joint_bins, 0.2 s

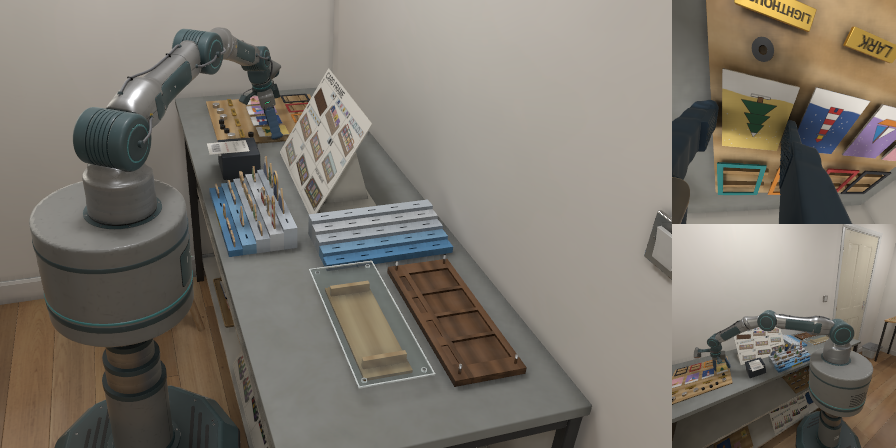R joints -65 74 41 -8 48 63, 402 743 29, 21 22 -95, -13 97 19, 76. Torso joints 194. Base. Camera 317 -1439 974, 12 85 -52, 99 -12 3

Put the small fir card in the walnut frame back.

128 129 126 128 129 128 194 128 128 128 128
